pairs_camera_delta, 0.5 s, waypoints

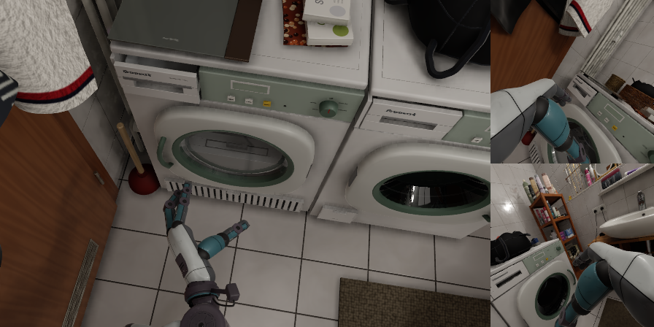R 364 340 777, -1 -54 84, 97 -21 -12, 119, tips 21 -14 152, 30 130 154, 6 130 155. L -67 96 901, 41 -58 70, 85 52 -7, 119, tips 21 14 152, 30 -130 154, 6 -130 154. Camera 1626, 3 -43 -90

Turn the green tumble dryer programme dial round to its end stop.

R: position x=+2 y=+5 z=+16 rotation rx=+0.5 ry=+0.8 rz=-0.5 thumb thumb_x=+0 thumb_y=+0 thumb_z=+0 index index_x=+0 index_y=+0 index_z=+0 middle middle_x=+0 middle_y=+0 middle_z=+0 | L: position x=+2 y=+7 z=+18 rotation rx=+0.4 ry=+0.7 rz=-0.3 thumb thumb_x=+0 thumb_y=+0 thumb_z=+0 index index_x=+0 index_y=+0 index_z=+0 middle middle_x=+0 middle_y=+0 middle_z=+0
